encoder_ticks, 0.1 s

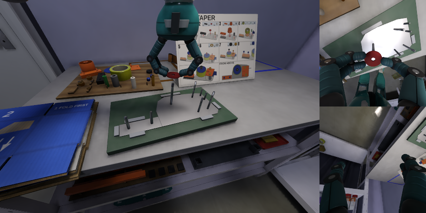R joints 96 86 -66 141 93 -91 8, 344 -251 275, 32 -12 -94, 35 94 0, 126, tips 0 -75 146, 12 74 147, -12 74 147. L joints 71 47 -55 100 -102 99 -11, 453 141 128, 0 0 -100, 26 -97 0, 30, tips 0 25 130, 12 -22 131, -12 -22 131. Torso joints 487. Base. Head 28 40. Camera 183 39 253, 68 36 -64, 47 -88 0
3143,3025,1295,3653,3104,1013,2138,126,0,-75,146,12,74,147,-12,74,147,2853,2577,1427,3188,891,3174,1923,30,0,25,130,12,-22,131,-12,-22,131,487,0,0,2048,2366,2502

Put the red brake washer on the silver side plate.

3144,3027,1296,3654,3105,1013,2137,126,0,-75,146,12,74,147,-12,74,147,2850,2573,1423,3185,884,3166,1923,15,0,21,128,12,-18,129,-12,-19,129,486,0,0,2048,2366,2501
